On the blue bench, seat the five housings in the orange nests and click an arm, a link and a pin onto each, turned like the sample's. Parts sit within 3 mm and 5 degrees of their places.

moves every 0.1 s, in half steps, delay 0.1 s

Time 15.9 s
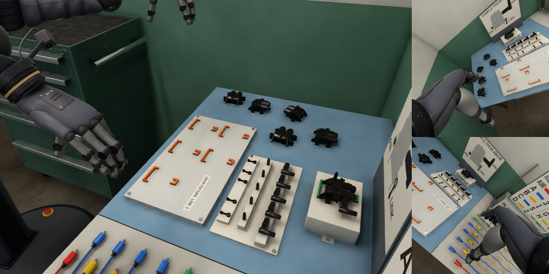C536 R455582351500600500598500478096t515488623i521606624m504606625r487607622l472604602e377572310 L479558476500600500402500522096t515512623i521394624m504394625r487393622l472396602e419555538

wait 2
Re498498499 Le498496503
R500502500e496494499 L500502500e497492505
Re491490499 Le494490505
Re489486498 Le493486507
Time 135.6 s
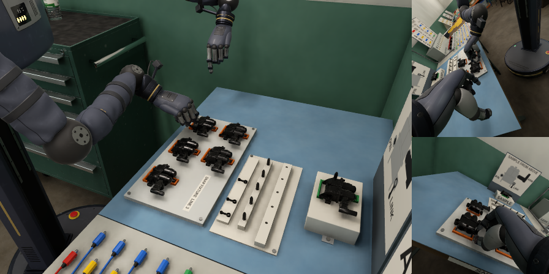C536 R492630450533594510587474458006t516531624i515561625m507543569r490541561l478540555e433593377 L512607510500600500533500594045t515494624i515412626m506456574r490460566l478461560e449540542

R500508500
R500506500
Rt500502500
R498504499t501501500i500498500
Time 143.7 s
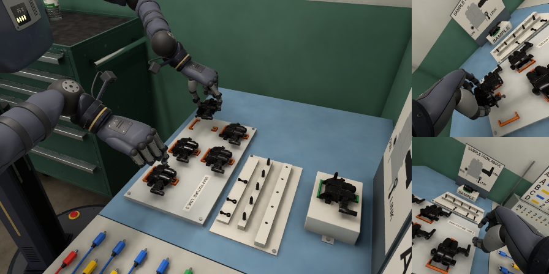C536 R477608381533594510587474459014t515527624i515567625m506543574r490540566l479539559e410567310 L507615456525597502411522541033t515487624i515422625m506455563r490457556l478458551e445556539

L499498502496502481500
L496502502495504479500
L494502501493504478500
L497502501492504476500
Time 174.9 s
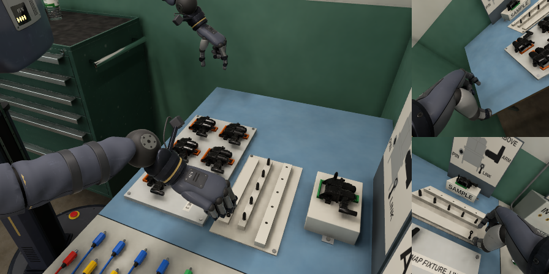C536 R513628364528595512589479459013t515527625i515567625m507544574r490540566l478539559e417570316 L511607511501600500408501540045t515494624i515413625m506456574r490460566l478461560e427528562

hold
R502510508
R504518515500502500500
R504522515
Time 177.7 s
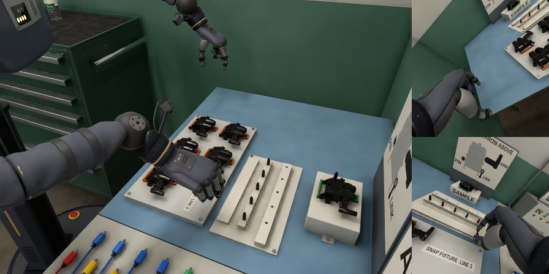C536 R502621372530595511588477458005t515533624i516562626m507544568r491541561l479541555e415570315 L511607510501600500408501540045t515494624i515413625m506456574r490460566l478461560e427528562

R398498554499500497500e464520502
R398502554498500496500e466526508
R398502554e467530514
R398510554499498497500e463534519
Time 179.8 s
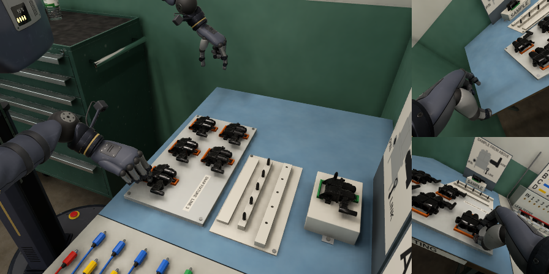C536 R465632392535593509587471459005t515533624i516562626m507544568r491541561l479541555e400583321 L511607510501600500408501540045t515494624i515413625m506456574r490460566l478461560e427528562

R501504498503500509500
R504506498508500520500
R504510498506500519500
R501516498504500512500
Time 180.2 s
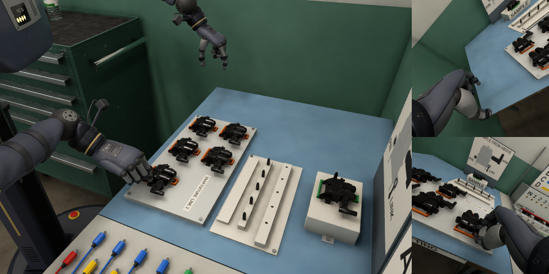C536 R465632391527595513589480458005t515533624i516562626m507544568r491541561l479541555e401582320 L510607511501600500408501540045t515494624i515413625m506456574r490460566l478461560e427528562

R498520499
R498524499501500506500
R498528499502500508500
R498530499
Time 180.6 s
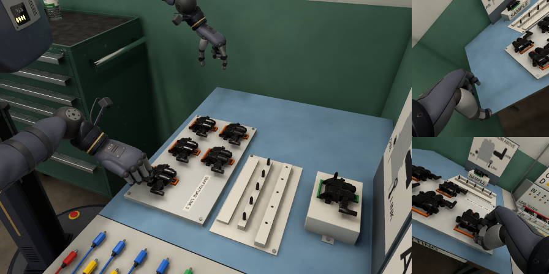C536 R465632391526596514589482458005t515533624i516562626m507544568r491541561l479541555e401581320 L510607511501600500408501540045t515494624i515413625m506456574r490460566l478461560e427528562

hold
hold
R497516501t500502499i500497499
R497502501t500500501i500499500
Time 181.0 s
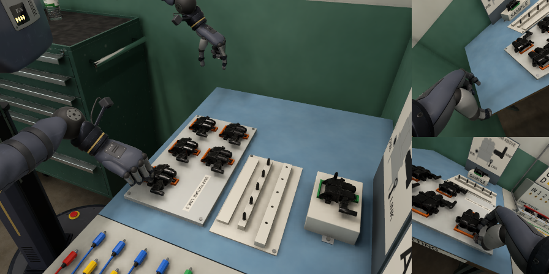C536 R465632391524596514589484458006t515533624i516563626m507544568r491541561l479541555e401581320 L510607511501600500408501540045t515494624i515413625m506456574r490460566l478461560e427528562

R498498499t500498500i500501500
R498496499t500497500i500502500
Rt500496500i500503500
Ri500503500
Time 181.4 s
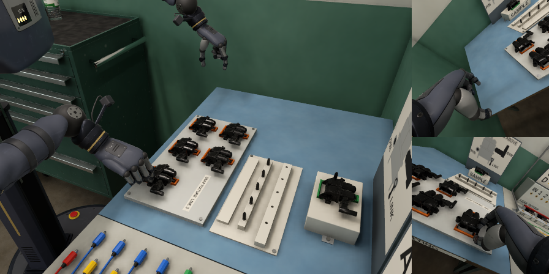C536 R465631391523596514589485458011t515529625i516566626m507544568r491541561l479541555e402581320 L511607511501600500408501540045t515494624i515413625m506456574r490460566l478461560e427528562

Rt500498500
Rt500499500m500500502r500500502l500500501
R500496500t500499500i499500500m500499503l500499503
R500478500m500499504l500498503e509492494
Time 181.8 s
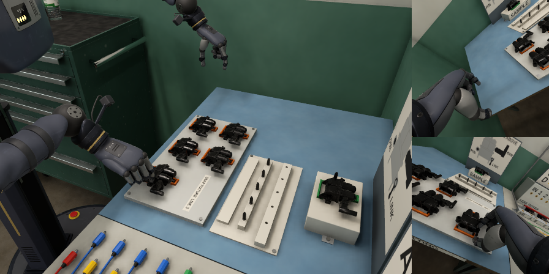C536 R465631391523596514589485458013t515528625i516567626m507544570r491541562l479540556e402581320 L511607510501600500408501540045t515494624i515413625m506456574r490460566l478461560e427528562

R500458500r499500502l500499503e513488492
R500452500m499500502e512490493
R500458500m499501502r500500502
R500476500
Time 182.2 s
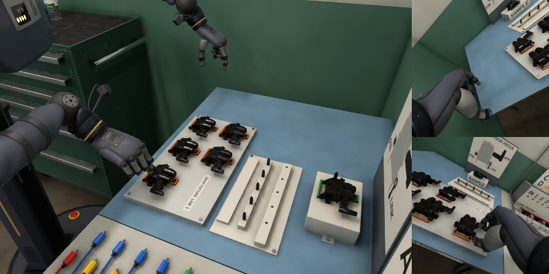C536 R465621391523596514589485458013t515527625i515567626m506543573r490541565l478539559e404579319 L511607510501600500408501540045t515494624i515413625m506456574r490460566l478461560e427528562

R500492500
Rr500499501
hold
R500500500
Rt500495501i499505501
Rt500484502i499518502
Rt500471501i500530500
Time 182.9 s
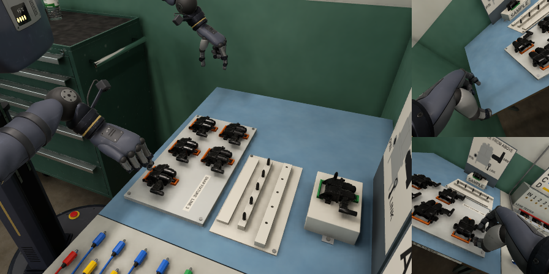C536 R465621391523596514589485458018t515524625i515571627m506544574r490540566l478539559e404579319 L511607510501600500408501540045t515494624i515413625m506456574r490460566l478461560e427528562

Rt501468498i501530497
Rt501477496i501519496
hold
hold
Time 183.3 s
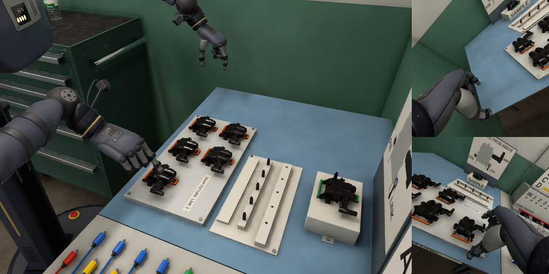C536 R465621391523596514589485458070t515489624i515605624m506544574r490540566l478539559e404579319 L511607510501600500408501540045t515494624i515413625m506456574r490460566l478461560e427528562

hold
R532500485495490504500t500508501i500496501
R566500467490480508500t500515501i500489502
R594498450486472510500t500515498i500488501
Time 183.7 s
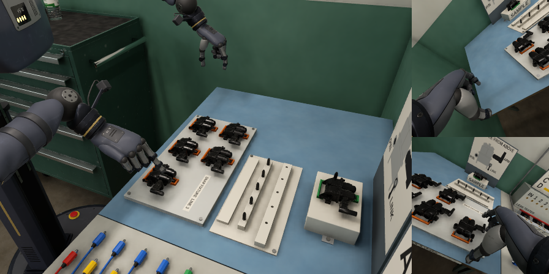C536 R469621389520597513592486463065t516493624i515602625m506544574r490540566l478539559e407575316 L510607511501600500408501540045t515494624i515413625m506456574r490460566l478461560e427528562

R608498445483466510500t500512493i500487495e548442472
R613496444480466511500t500512486i500489490e551446479
R610496444480466508500t500510485i501488483e550456490
R610498444481466506500t501511489i501490487
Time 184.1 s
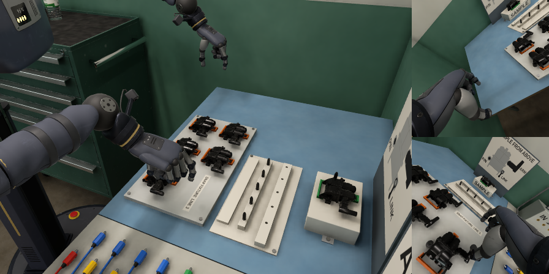C536 R491621378510599503599490487036t516512614i515583618m506544574r490540566l478539559e418565312 L511607510501600500408501540045t515494624i515413625m506456574r490460566l478461560e427528562

R610500444479466505500t501512495i501490493
R610502444478466504500t501510499i501490499
R605510448479466503500t501509500i501489500
R581524459484474502500i501495500
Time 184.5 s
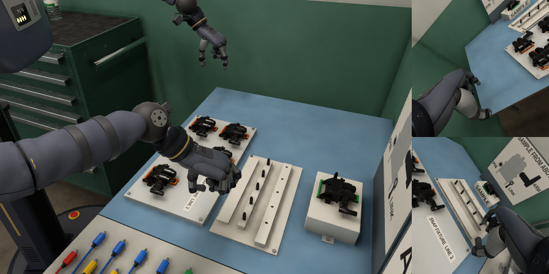C536 R515621365506599490599495513017t517525607i517570608m506544574r490540566l478539559e428560315 L511607510501600500408501540045t515494624i515413625m506456574r490460566l478461560e427528562

R555536472488484499500t500504500i500496500
R526528486494492498500t499495499i500497499m500500499r500500499
Rt500497500i500498500m501500500r500501500
Rt500501500m500500501
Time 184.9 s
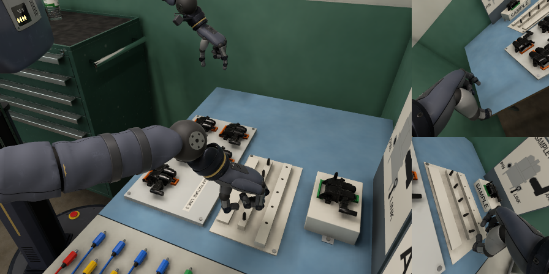C536 R525627360508598484597496524013t517526606i518564608m506543573r490540565l478539559e432561318 L511607510501600500408501540045t515494624i515413625m506456574r490460566l478461560e427528562

Rm500500501r500500501
Rt500501499i500498499
Rt500502500i500499500
Rt500502499i500498499m500500499r500500499
Ri500498499m500500497r500500497l501500498
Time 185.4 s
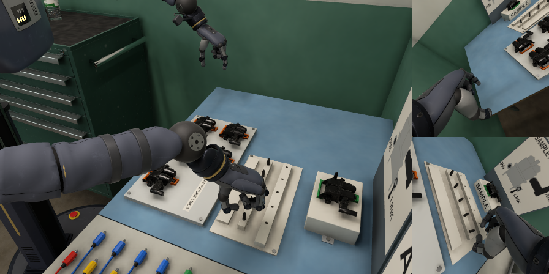C536 R525627360508598484597496524008t517531606i518563607m506543573r490540566l478539559e432561318 L511607510501600500408501540045t515494624i515413625m506456574r490460566l478461560e427528562

Rt501500500i500501500m500500501r499500500l501500501
Rt500499501i500501501r500500501
Rm500500502l500500501
R500502500
R503512502
R508522503
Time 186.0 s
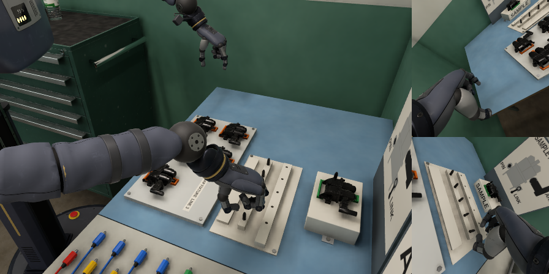C536 R525628360508598484597496524008t517530607i518564608m506543574r490540566l479539559e432562319 L511607510501600500408501540045t515494624i515413625m506456574r490460566l478461560e427528562

R506526502
R504526501
R502522501500498500500
R500516500
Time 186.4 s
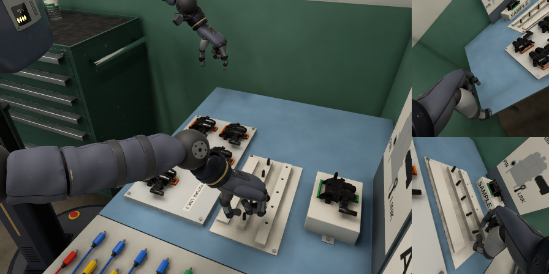C536 R526633361508598484597496524008t517530607i518564608m506543574r490540566l479539559e433564321 L511607510501600500408501540045t515494624i515413625m506456574r490460566l478461560e427528562

R500508500500500500500
hold
hold
Rt500504500i500495500
Rt500505500
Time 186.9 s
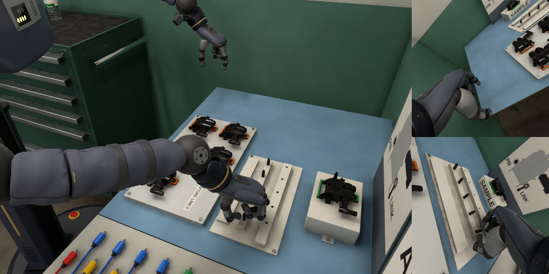C536 R526634361508598484597497524008t517530607i518564608m506543574r490540566l479539559e433565321 L511607510501600500408501540045t515494624i515413625m506456574r490460566l478461560e427528562

Ri500494500
Ri501494500
Rt500501500i501494500
Rt500502500i501494499
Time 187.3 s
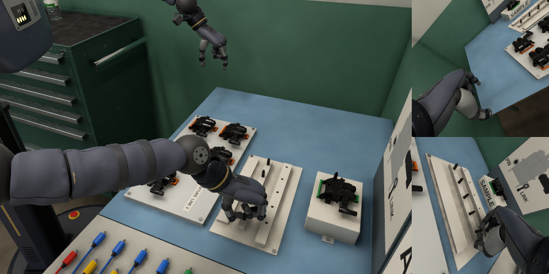C536 R526634361508598484597496524000t517535607i519555609m506543574r490540566l479539559e433565321 L511607510501600500408501540045t515494624i515413625m506456574r490460566l478461560e427528562

Rt500499499i500498499
Rt501501498i501497498m500500498r500500498l500500499
Rt501503497i501497497m500500497r500500497l501500497
Rt501505498i501496498m500500497
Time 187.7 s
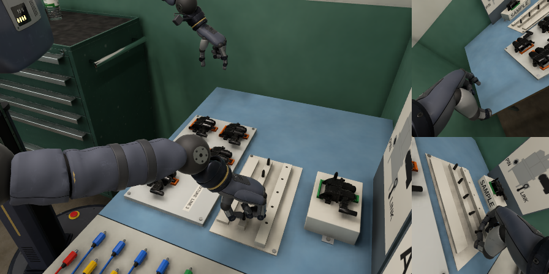C536 R526634361508598484597496524000t518535606i519553608m506543573r490540564l479539558e433565321 L511607510501600500408501540045t515494624i515413625m506456574r490460566l478461560e427528562

Rt500504499m500500497r500500497l501500497
Rm500500497r500500497
Ri500496498m500500497r500500497l500500498
Rt501505498i501494497m500500497r500501497l500501498
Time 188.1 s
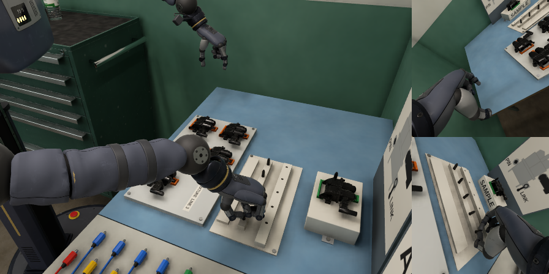C536 R526634361508598484597496524000t518535606i520553608m506543569r491540561l479539555e433565321 L511607510501600500408501540045t515494624i515413625m506456574r490460566l478461560e427528562

R499492502t502512494i502489493
R499478502t503519488i504483487m500501498l500501499
R493450507t503520487i504481485m500501498r499501498l500501499e500474483
R482430516t503521487i505480485m500501497l500501498
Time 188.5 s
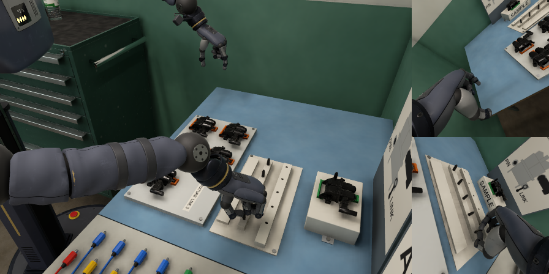C536 R526629361508598484597496524000t518536606i519553608m506544566r490541558l479541553e433562319 L511607510501600500408501540045t515494624i515413625m506456574r490460566l478461560e427528562

R457442541
R433468563m500501498r500501498
R421488577t503521486
R420496579500500500500
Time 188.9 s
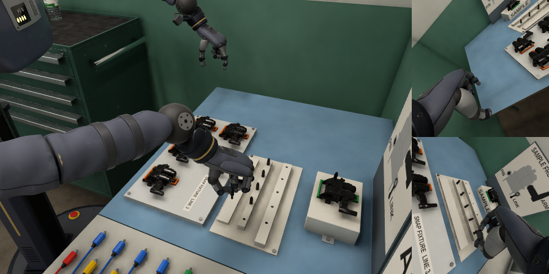C536 R515621371508598484597496524000t517536606i519553609m506545563r490542557l478541552e430562317 L511607510501600500408501540045t515494624i515413625m506456574r490460566l478461560e427528562

R420502579
R418502578500500500500
R419502580e500530522
R420502579500500500500e504532529
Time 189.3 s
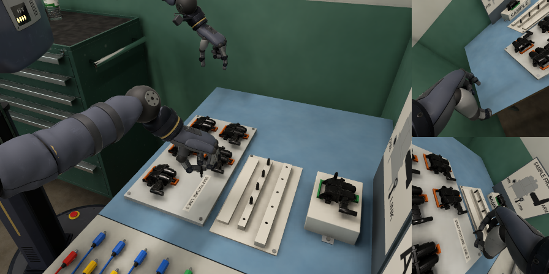C536 R498621388509598484597495524000t517536606i519553609m506545563r490542556l478541551e429568320 L511607510501600500408501540045t515494624i515413625m506456574r490460566l478461560e427528562

R420504579e504540537
R423512574e501546542
R444530554500500500500e495540535
R467544531
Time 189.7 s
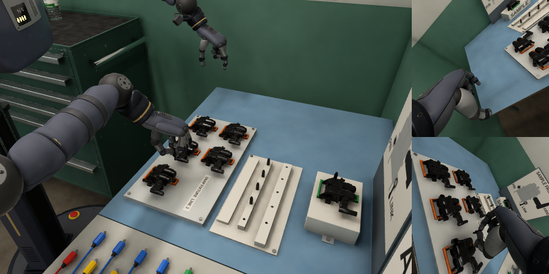C536 R481624405509598484597495524000t517536606i519553609m506545563r490542556l478541551e428577328 L511607511501600500408501540045t515494624i515413625m506456574r490460566l478461560e427528562

R485534514
hold
hold
hold
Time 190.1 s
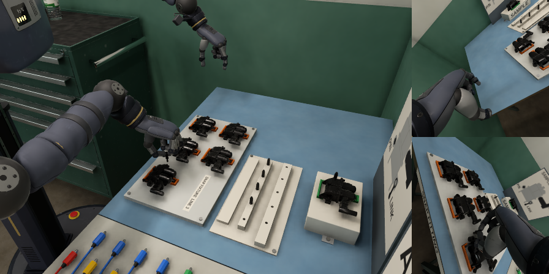C536 R479628406509598484597495524000t517536606i519553609m506545563r490542556l478541551e427579330 L511607510501600500408501540045t515494624i515413625m506456574r490460566l478461560e427528562

R496500492502500501500
R492500487
R490502486504500501500
R492502487
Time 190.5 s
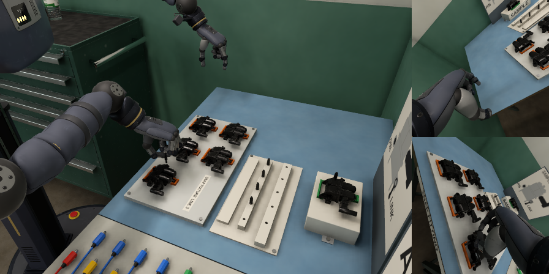C536 R478628405509599486597495524000t517536606i519553609m506545563r490542556l478541551e426578327 L511607511501600500408501540045t515494624i515413625m506456574r490460566l478461560e427528562

R497502491
R498502496
R500504500
R500504500
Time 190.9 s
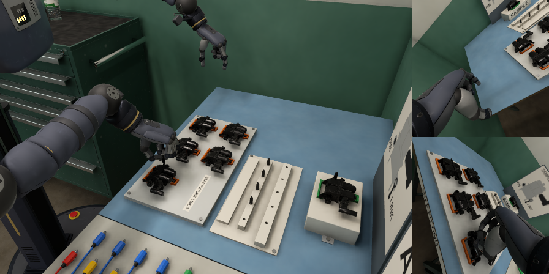C536 R477629403509599486597495524000t517536606i519553609m506545563r490542556l478541551e424577326 L511607511501600500408501540045t515494624i515413625m506456574r490460566l478461560e427528562

R500504500
R498504499
R500506500
R500506500
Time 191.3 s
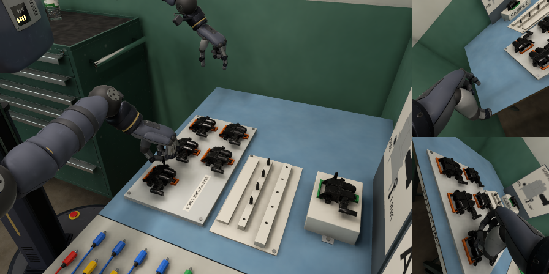C536 R477630403509599486597495524000t517536606i519553609m506545563r490542556l478541551e424578326 L511607510501600500408501540045t515494624i515413625m506456574r490460566l478461560e427528562

R500506500
hold
R498504499
hold
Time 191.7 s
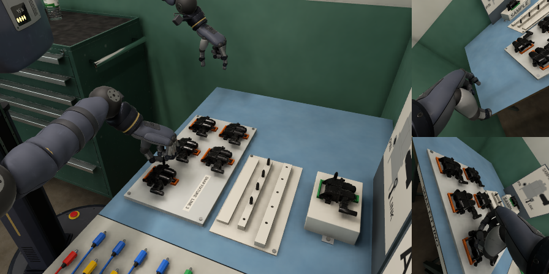C536 R477630403509599486597495524000t517536606i519553609m506545563r490542556l478541551e424578326 L511607510501600500408501540045t515494624i515413625m506456574r490460566l478461560e427528562

hold
R500508500
R500512500
R498516499
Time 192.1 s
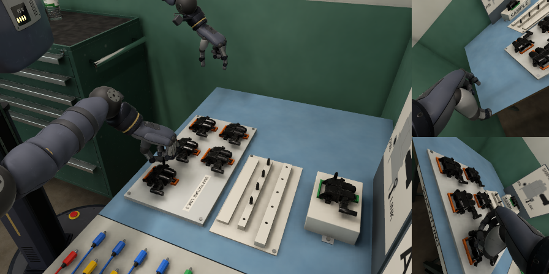C536 R477630403509599486597495524000t517536606i519553609m506545563r490542556l478541551e424578326 L511607510501600500408501540045t515494624i515413625m506456574r490460566l478461560e427528562

R498516499
R498520499
R498522499
R498520499
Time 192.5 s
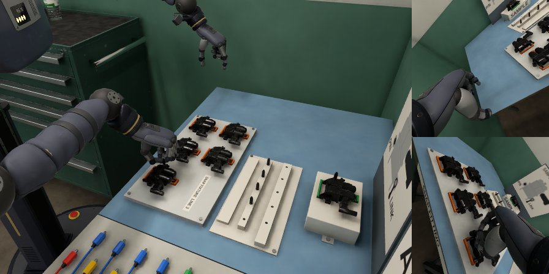C536 R477632403509599487597494524000t517536606i519553609m506545563r490542556l478541551e423578327 L510607511501600500408501540045t515494624i515413625m506456574r490460566l478461560e427528562

R498518499
R498520499t504520488i505480484r500501500l500501499
hold
R498520499
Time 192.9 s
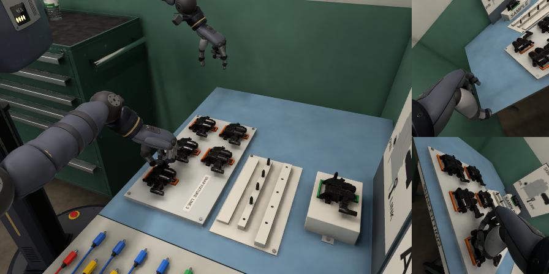C536 R477633403509599487597494524000t517536605i519553608m506545563r490543556l478542551e423579327 L510607510501600500408501540045t515494624i515413625m506456574r490460566l478461560e427528562

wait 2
R498508499t502511495i503489493
R498500499t500501500i500499500
R498496499t500498500i500501500
R498494499t500497500i500503500
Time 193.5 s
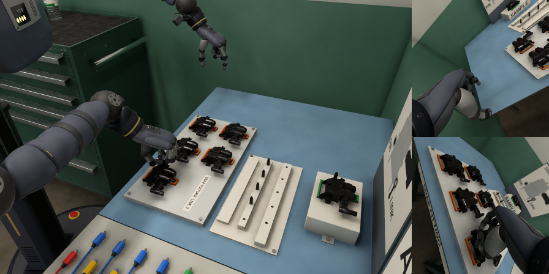C536 R477632403508599486597495524000t517535606i519554609m506545563r490543556l478542551e423579327 L511607511501600500408501540045t515494624i515413625m506456574r490460566l478461560e427528562

Rt500496500i500504500
Rt500493501i499510499m500499503r500499502l500499501
Rt501497500i499508499m500499506r500500504l501497503
Rt501500500m500500506r500499504l500498504
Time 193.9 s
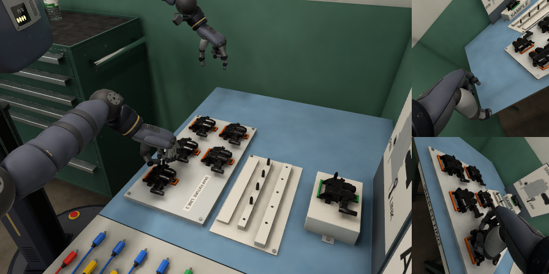C536 R477632403508599486597495524009t516529606i518561608m506545565r490542557l478542551e423579327 L511607510501600500408501540045t515494624i515413625m506456574r490460566l478461560e427528562

R503494499t501502500m500500506r500497504l500500505
R512468493m500499505r500497504l500499505e514482490
R526446484m500499504r500498503l501499504
R558456464r500500502
